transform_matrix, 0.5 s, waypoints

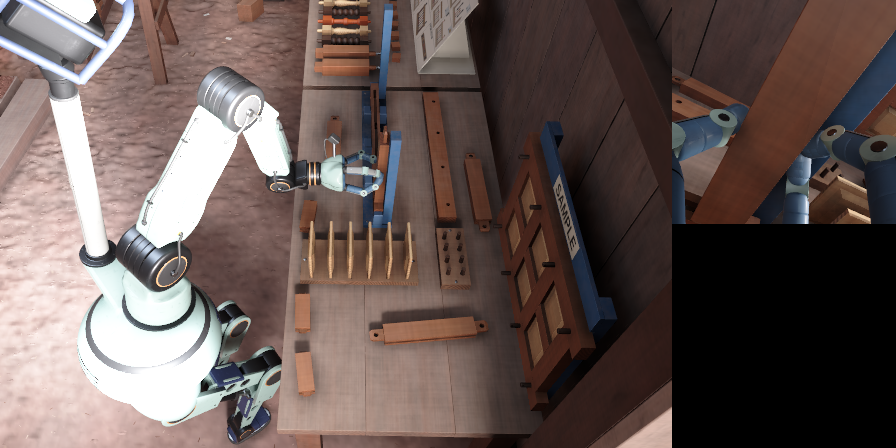R 532 -93 169, 79 -62 1, -62 -79 0, 31, tips 0 -36 146, 7 16 139, -6 16 139. Base. Camera -173 -778 1289, 37 45 -81, 77 -63 0
matrix: -0.008 -0.617 0.787 0.532 0.002 -0.787 -0.617 -0.093 1.000 -0.003 0.007 0.169; gripper: 0.031; thumb: 0.000 -0.036 0.146; index: 0.007 0.016 0.139; middle: -0.006 0.016 0.139
base: 0.000 0.000 0.000

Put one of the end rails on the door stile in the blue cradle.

matrix: -0.004 -0.617 0.787 0.532 0.004 -0.787 -0.617 -0.093 1.000 0.001 0.006 0.169; gripper: 0.041; thumb: 0.000 -0.044 0.146; index: 0.017 0.021 0.141; middle: -0.016 0.022 0.141
